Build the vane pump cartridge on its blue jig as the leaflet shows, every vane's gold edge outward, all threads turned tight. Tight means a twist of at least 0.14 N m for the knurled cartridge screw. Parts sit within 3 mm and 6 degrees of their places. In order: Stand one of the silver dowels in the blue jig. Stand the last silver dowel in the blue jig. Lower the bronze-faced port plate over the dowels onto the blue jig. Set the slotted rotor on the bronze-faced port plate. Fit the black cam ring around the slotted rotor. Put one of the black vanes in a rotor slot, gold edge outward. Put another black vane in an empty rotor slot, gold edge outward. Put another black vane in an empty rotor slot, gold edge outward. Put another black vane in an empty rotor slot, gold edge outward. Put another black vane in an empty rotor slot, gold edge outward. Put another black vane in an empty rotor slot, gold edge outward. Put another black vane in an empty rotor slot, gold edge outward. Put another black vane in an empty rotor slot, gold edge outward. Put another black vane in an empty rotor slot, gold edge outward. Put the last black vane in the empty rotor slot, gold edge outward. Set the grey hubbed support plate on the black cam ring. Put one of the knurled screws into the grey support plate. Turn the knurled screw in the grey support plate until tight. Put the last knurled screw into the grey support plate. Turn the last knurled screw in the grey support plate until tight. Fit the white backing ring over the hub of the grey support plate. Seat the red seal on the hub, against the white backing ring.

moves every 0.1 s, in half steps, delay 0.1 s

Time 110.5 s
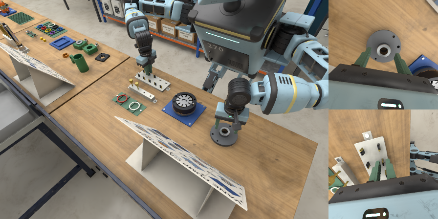C551 R466666454500600500563500578016e447598528 L554660350500600500406500533066e630600343

hold
hold
hold
R500492500
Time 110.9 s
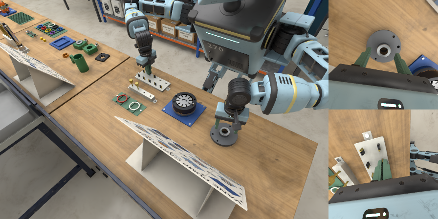C551 R466666454500600500563500578003e447598528 L554660350500600500406500533066e630600343

R500476500
R503452497500502500500
R508432491500506500500
R524432472500516500500e499462467
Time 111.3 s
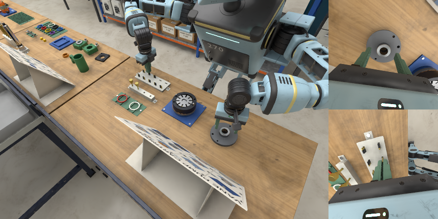C551 R466663454500600500563500578003e447597529 L554660350500600500406500533066e630600343

R546450446500532500500e495450429
R562466427500544500500e497446400
R568474419500550500500e504448390
R570476418500552500500e511454389
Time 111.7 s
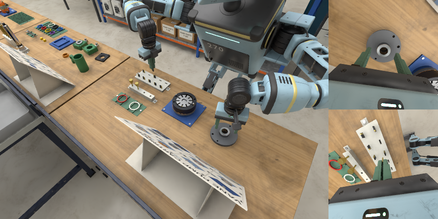C551 R475649444500600500578500562003e446587515 L554660350500600500406500533066e630600343

R570476418500552500500e521454391
R571476420499552498500e530458396
R571474420497552500500e537460404
R570478418498552501500e544466403
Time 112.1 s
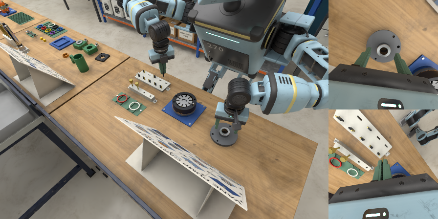C551 R491644426500600501596500528003e451577491 L554661350500600500406500533066e630600343

R570482418500552500500e552468404
R570490418499552498500
R568500419497550500500
R558514433498542501500
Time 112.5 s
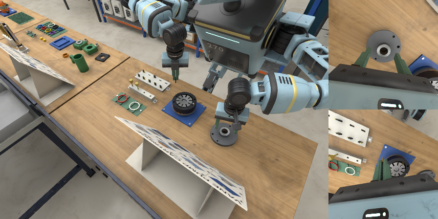C551 R506640408500600501599500489003e462570470 L554660350500600500406500533066e630600343

R541528452500530500500
R522538474499518498500
R508538491
R502528499500502500500
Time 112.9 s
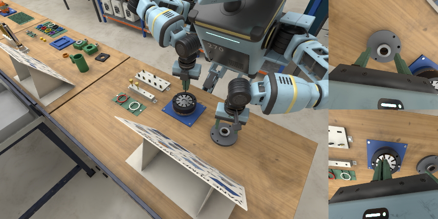C551 R515644397500600501594500467003e470571457 L554661350500600500406500533066e630600343

hold
R500502500
hold
hold
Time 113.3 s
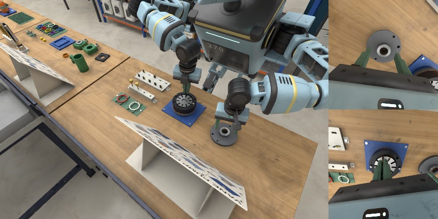C551 R516649397500600500594500465003e470573456 L554660350500600500406500533066e630600343

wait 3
R500502500
R499504498
R499508498500502500500
R500510500
R501510502
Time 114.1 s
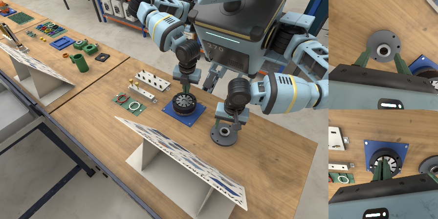C551 R516649397500600500594500465003e470573455 L554660350500600500406500533066e630600343

R500510500
R500510500
R500510500
R500510500e503500497
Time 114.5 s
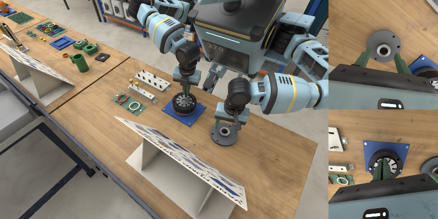C551 R516652397500600500593500464003e470575455 L554660350500600500406500533066e630600343

R500510500e504494499
R500508500498500501513e502500499
R500510500e499504498
R500508500
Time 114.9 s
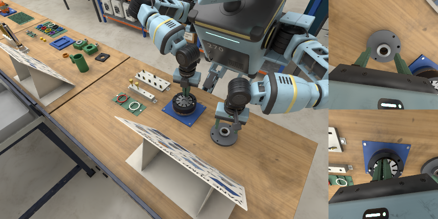C551 R516654397500600500593500464004e470574454 L554660350500600500406500533066e630600343

hold
hold
R500500500
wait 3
R500484500
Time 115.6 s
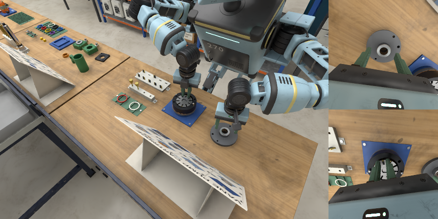C551 R516655397499600500593500464016e470575454 L554660350500600500406500533066e630600343

R498466504500496500500
R484456521500486500500
R467456541502472499500
R448470562502456499500
